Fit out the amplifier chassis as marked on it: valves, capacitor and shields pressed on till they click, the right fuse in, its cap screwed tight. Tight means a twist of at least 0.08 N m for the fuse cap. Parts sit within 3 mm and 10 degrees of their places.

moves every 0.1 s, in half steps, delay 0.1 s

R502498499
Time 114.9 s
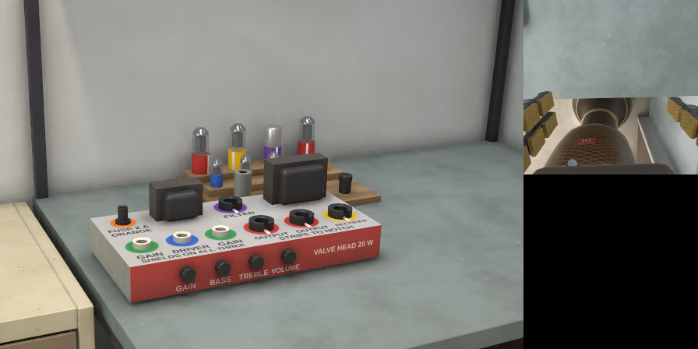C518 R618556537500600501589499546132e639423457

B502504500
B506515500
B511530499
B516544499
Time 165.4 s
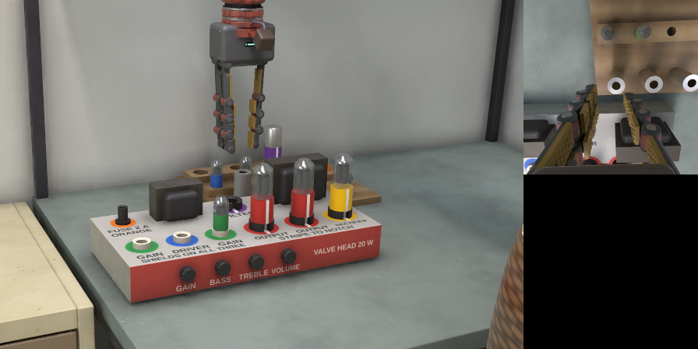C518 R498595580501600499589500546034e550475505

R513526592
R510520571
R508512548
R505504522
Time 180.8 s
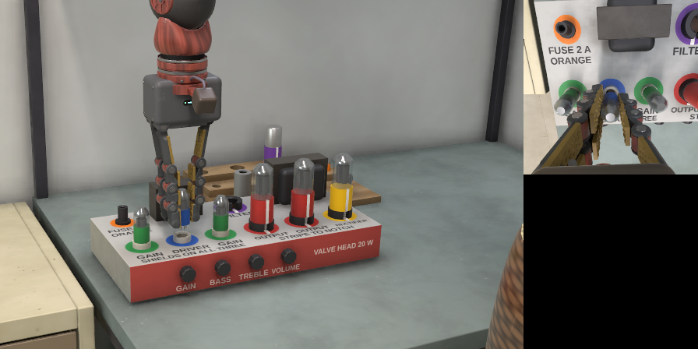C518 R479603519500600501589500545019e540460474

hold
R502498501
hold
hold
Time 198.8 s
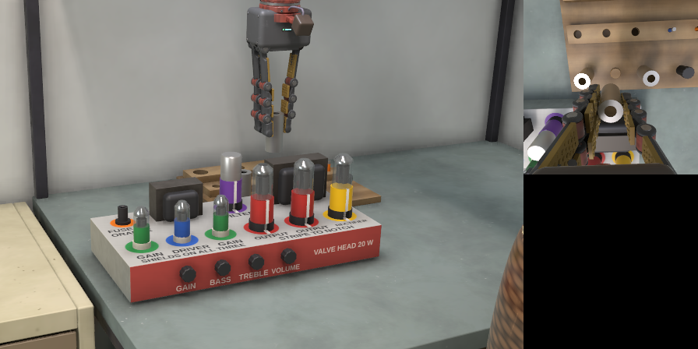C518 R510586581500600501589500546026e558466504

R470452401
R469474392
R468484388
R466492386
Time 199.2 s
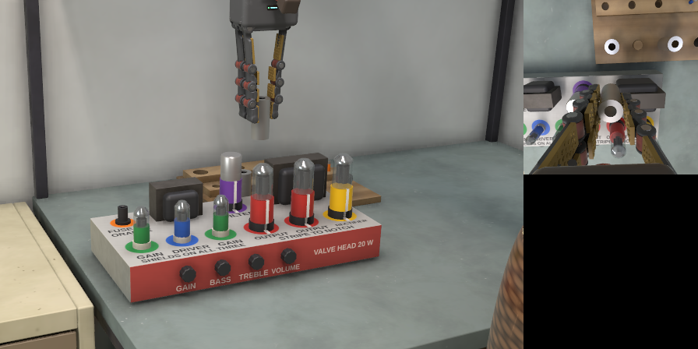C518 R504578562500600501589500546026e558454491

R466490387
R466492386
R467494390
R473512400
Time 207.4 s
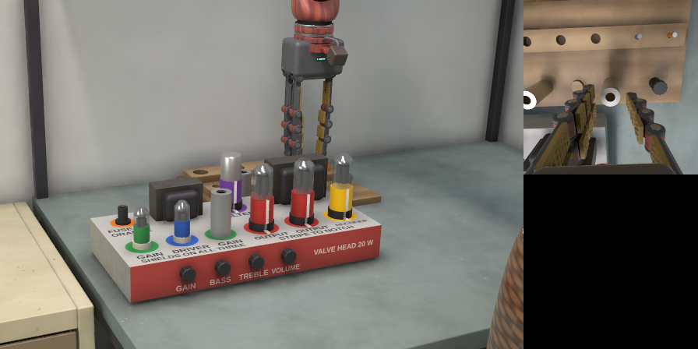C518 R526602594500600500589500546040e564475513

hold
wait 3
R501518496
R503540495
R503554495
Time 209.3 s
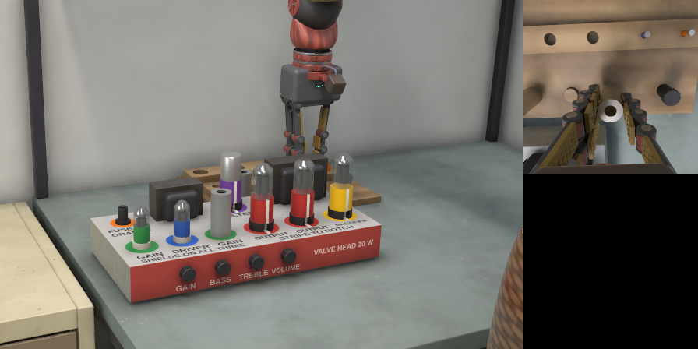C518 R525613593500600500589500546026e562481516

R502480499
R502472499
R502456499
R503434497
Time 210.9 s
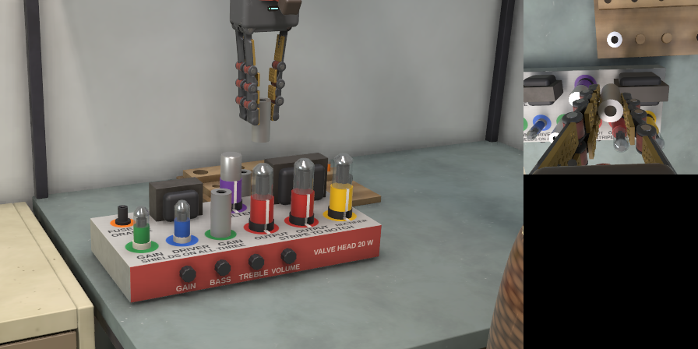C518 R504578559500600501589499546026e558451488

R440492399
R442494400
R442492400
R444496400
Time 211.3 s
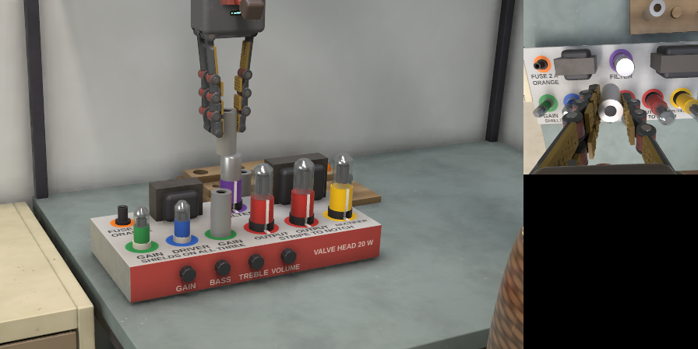C518 R491577539501600501589499545026e553448477

R449510412
R459530429
R476542456
R493538481
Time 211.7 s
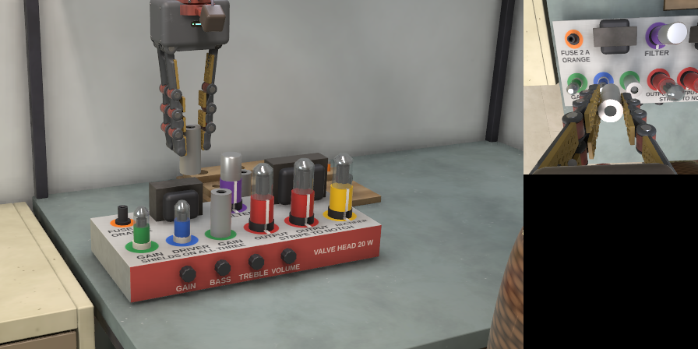C518 R480580521501600501589499545026e547448470

R503522497
hold
hold
hold
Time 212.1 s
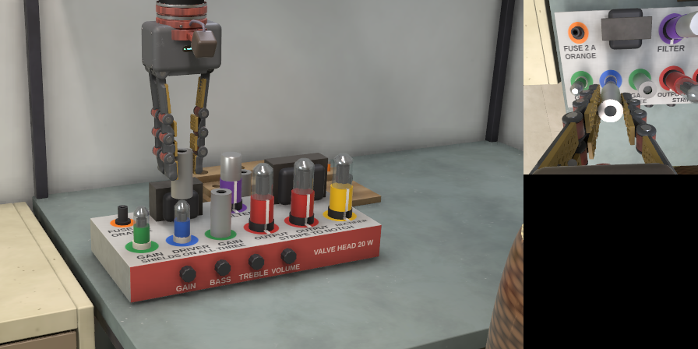C518 R479586519500600500589500545026e545450470

hold
hold
hold
hold
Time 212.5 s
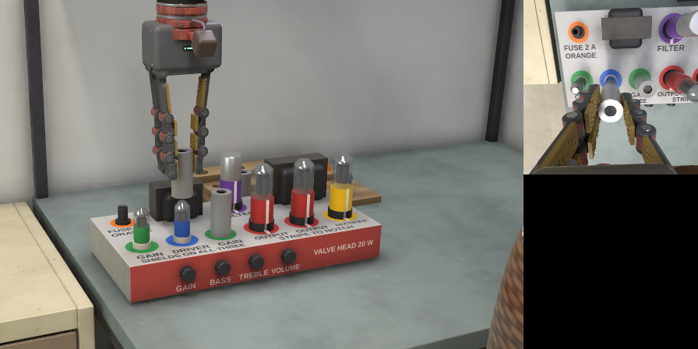C518 R479586518500600500589500545026e545450470

hold
hold
R504496499
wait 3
R502502501
R502508501
R502516499
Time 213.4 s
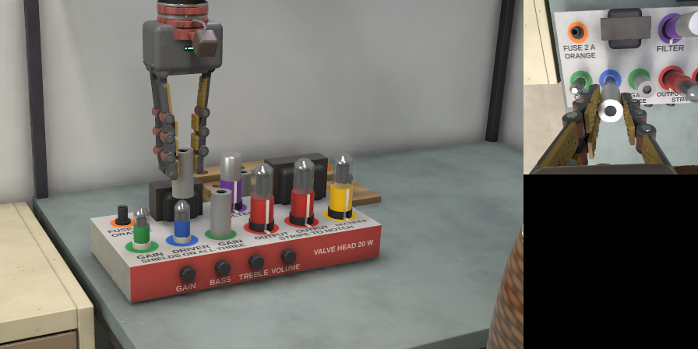C518 R479586519500600500589500545026e545450470

R502520499501500502500
R504528499
R504536499
R504540499
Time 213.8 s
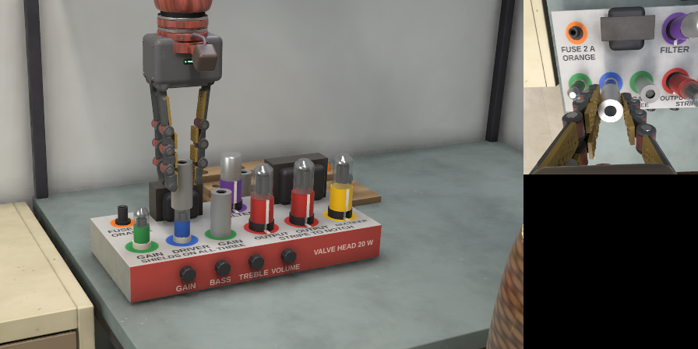C518 R479591519500600501589500545026e543452471

R502536499
R502526499
R502516499
R502510499
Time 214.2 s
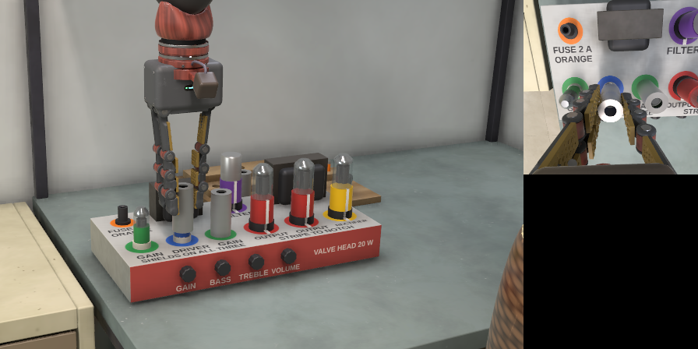C518 R479599519500600501589500545026e541456473

R502510499
R502510499
R504512499
R504512499
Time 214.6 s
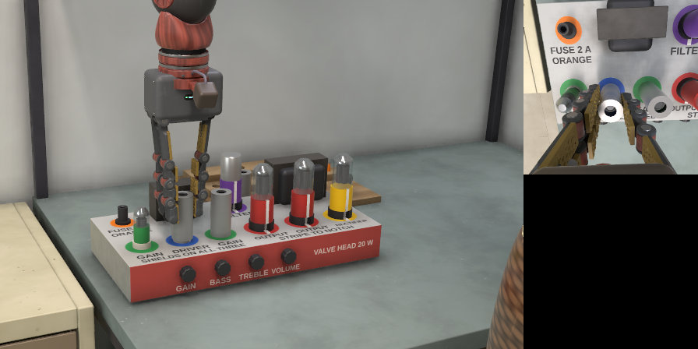C518 R479601519499600501589500545026e540458474

R507516498
R507522498
R507524498
R507524498
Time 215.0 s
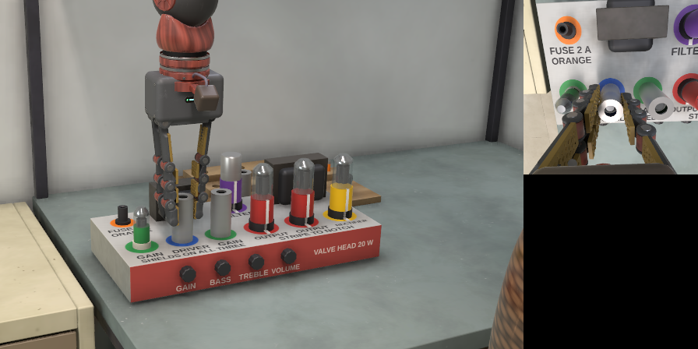C518 R479602519499600501589501545026e539459475

hold
hold
R505514497
R504504499501500498511
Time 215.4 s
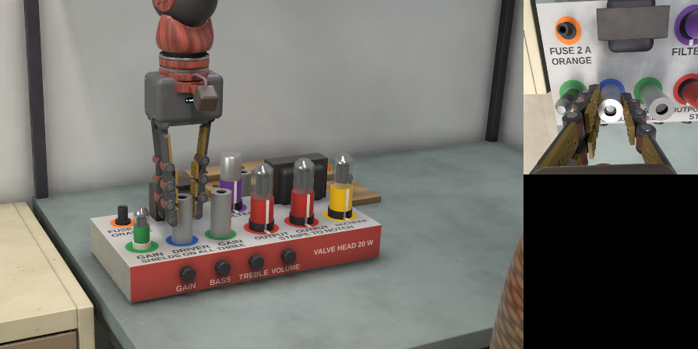C518 R479602519499600501589501545026e539459475

R504502499
R504500499
R504500499500500500500
hold
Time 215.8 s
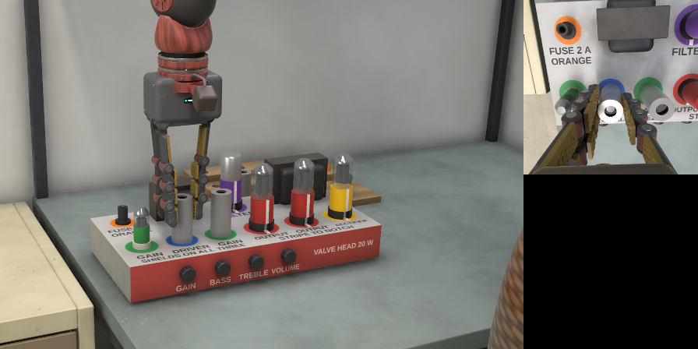C518 R479602519500600501589500545029e539459475

hold
hold
hold
hold
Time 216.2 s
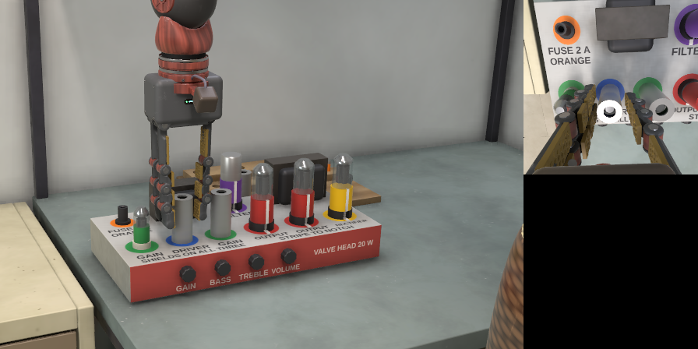C518 R479602519500600501589500545037e539459474

hold
hold
R502468499
R502438501
R504404509
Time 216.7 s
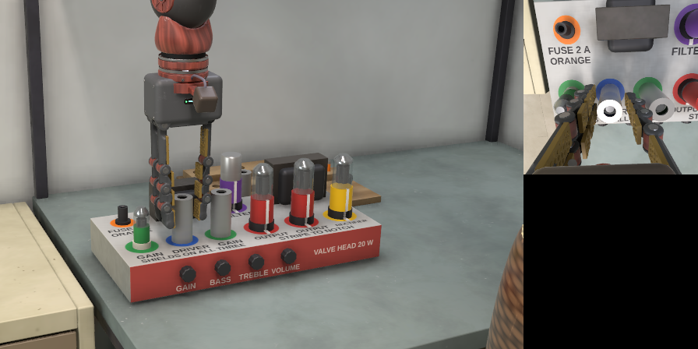C518 R479601519500600500589500545037e540458474

R511398522500500500503
R519412553
R530444582
R536480605
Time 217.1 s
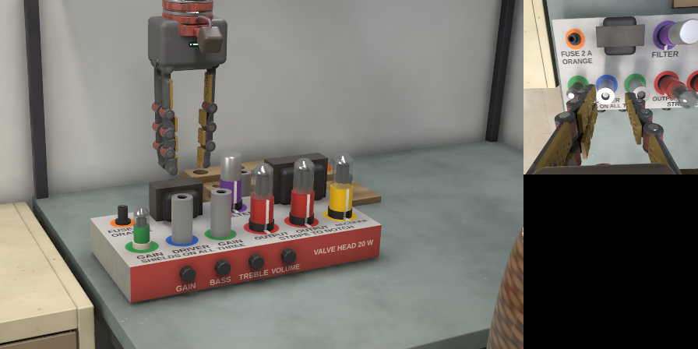C518 R480583523499600501589500545037e547449472

R539502612
R539514612
R539512610
R540512608500498500500
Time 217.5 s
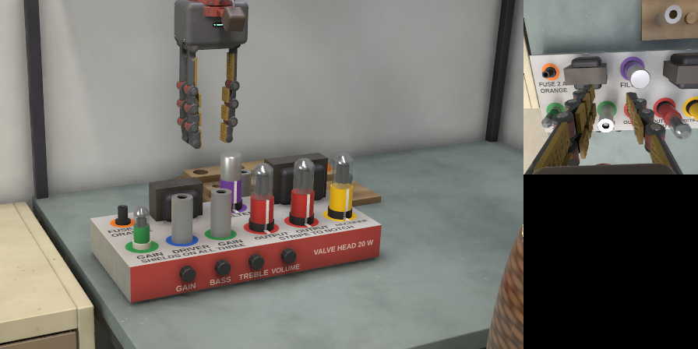C518 R487582545500600500589500545040e549454483

R542514608
R540522608
R535538600
R527556578
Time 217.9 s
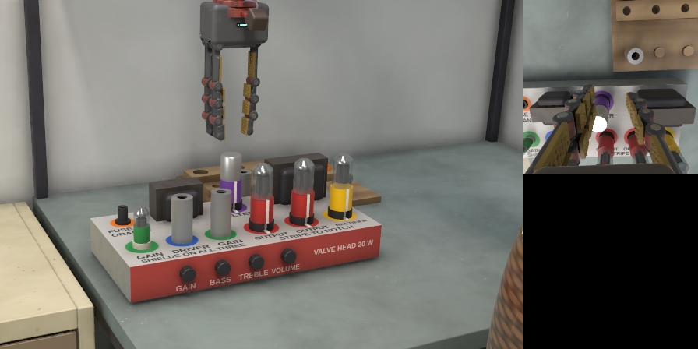C518 R495586567500600499589501546040e551463496

R519570553
R512566524
R506548508
R504522499
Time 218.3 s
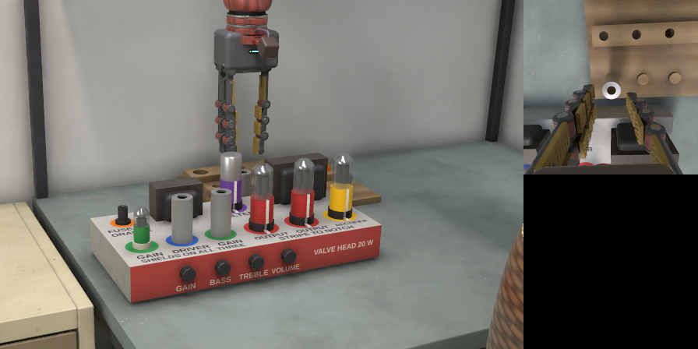C518 R499599580500600499589500546040e550475505

hold
R502496499
hold
hold
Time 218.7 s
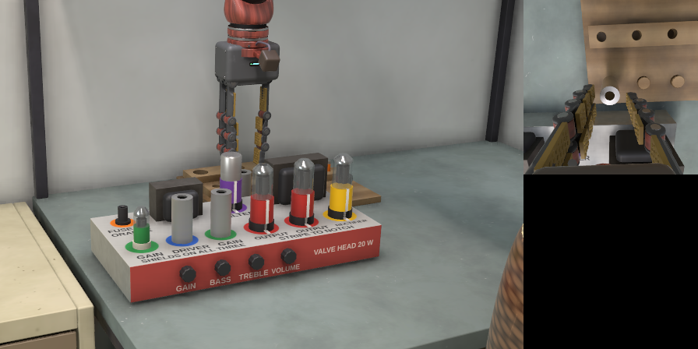C518 R499602580500600500589500546040e550476506

hold
hold
R501496496
hold
hold
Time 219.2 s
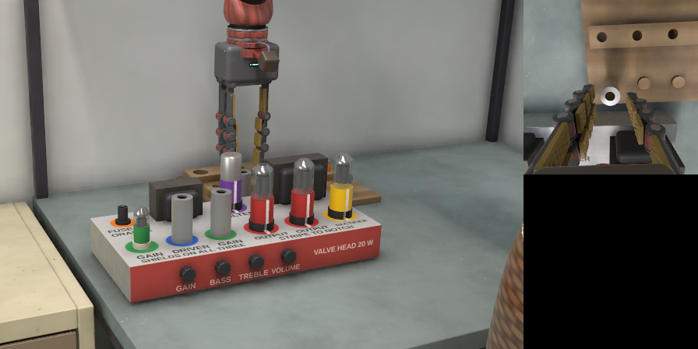C518 R499602580500600500589500546040e550477506

hold
R502518501
R502540501
R502554501
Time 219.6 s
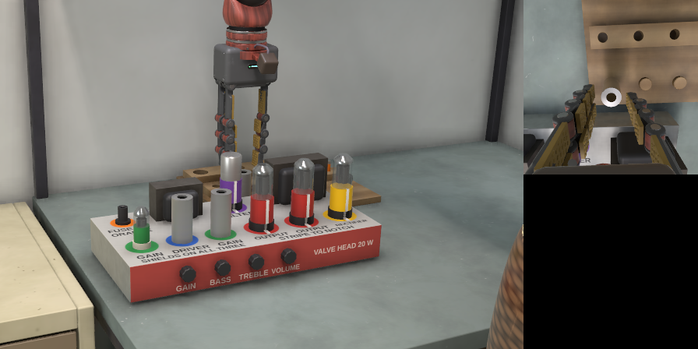C518 R499604580500600500589500546040e550477506

R502544501502500501477
R504526499
R505508497
R502496499500500500500
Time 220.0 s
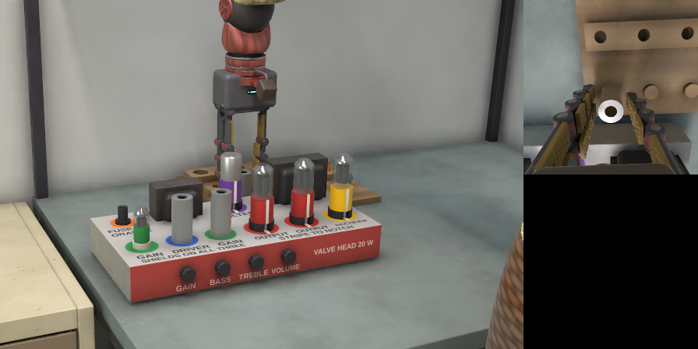C518 R499613580500600500589500546040e548483508

hold
R502498499
hold
hold
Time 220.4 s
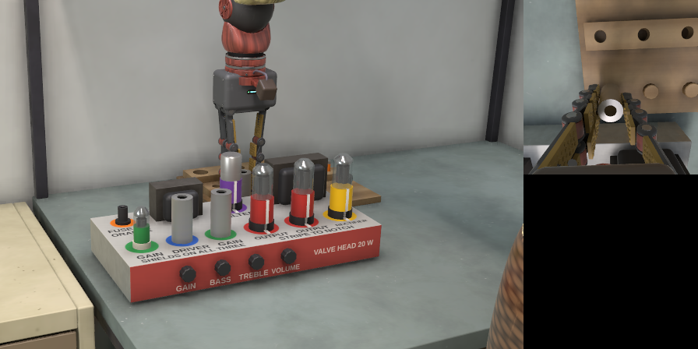C518 R499613580500600500589500546027e548483508

hold
hold
R502494499
R502488499
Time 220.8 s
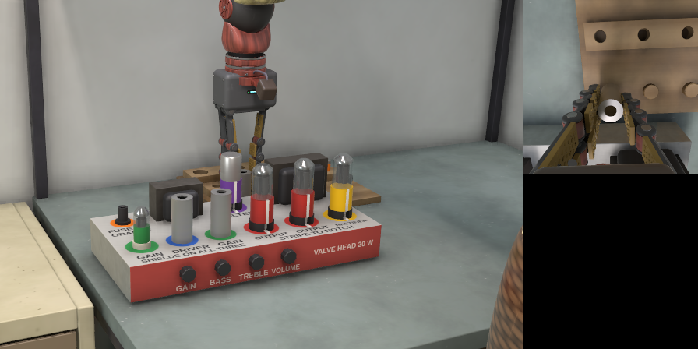C518 R499613580500600500589500546026e548483508

R502480499
R502472499
R502454499
R502436499
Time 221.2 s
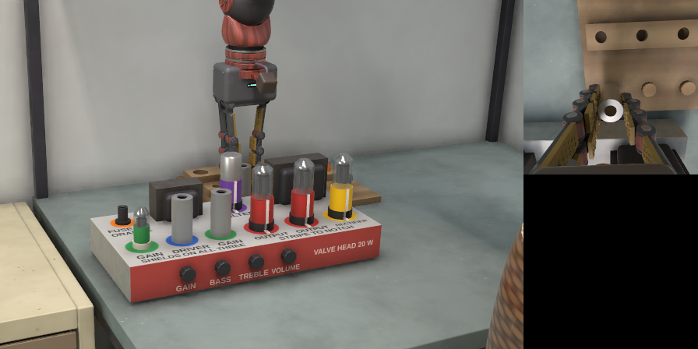C518 R499609580500600500589500546026e548481508

R501408496
R499392489
R489386472
R480398451
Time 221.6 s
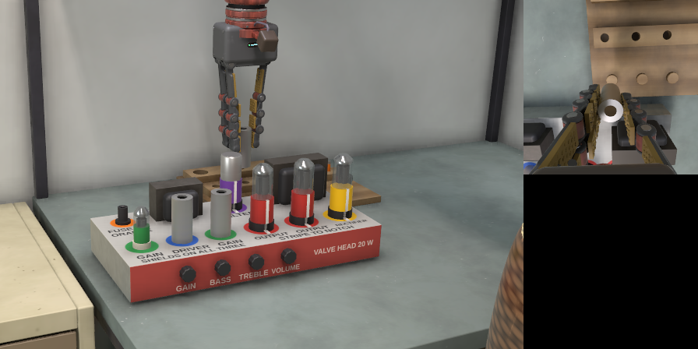C518 R498591579500600501589500546026e551472504

R468422427
R460448411
R452476398
R452490394
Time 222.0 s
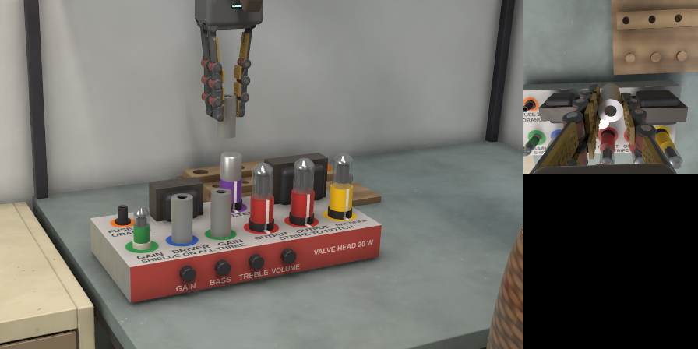C518 R491578564500600501589499546026e551460493

R454498395
R454500395
R454502393
R452500392499502502500
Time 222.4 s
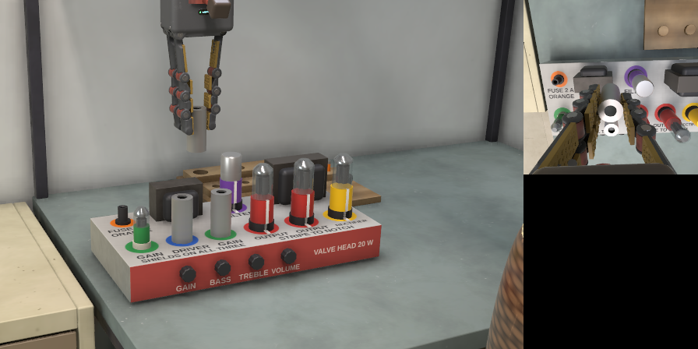C518 R481578543500600501589499546026e547455482

R454500395
R455502397
R457510404498500499500
R462516416
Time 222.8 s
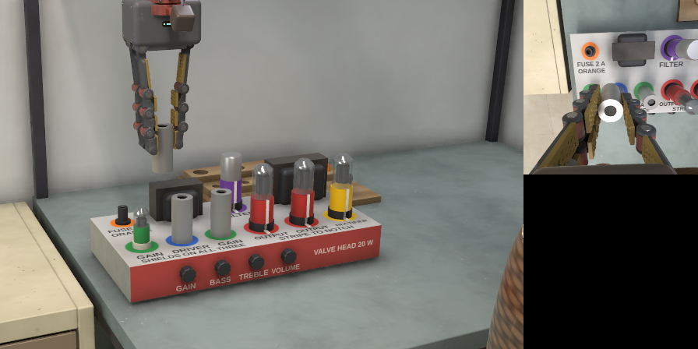C518 R470579522500600501589499545026e543452472

R478526444
R492530475
R502520494
R504506499
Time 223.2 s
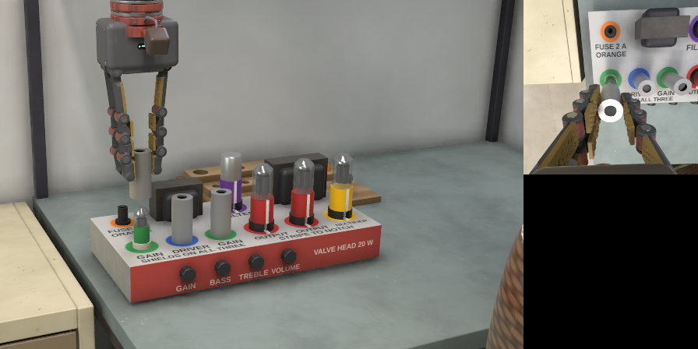C518 R466585512501600500589499545026e538453467

hold
hold
hold
hold
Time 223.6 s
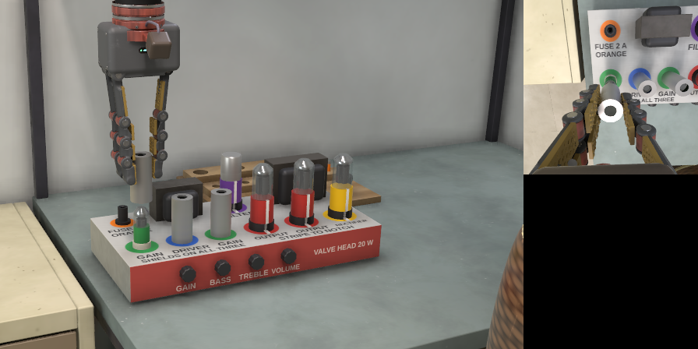C518 R466585512500600500589500545026e538454467

hold
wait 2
R504496501
Re490500508
hold
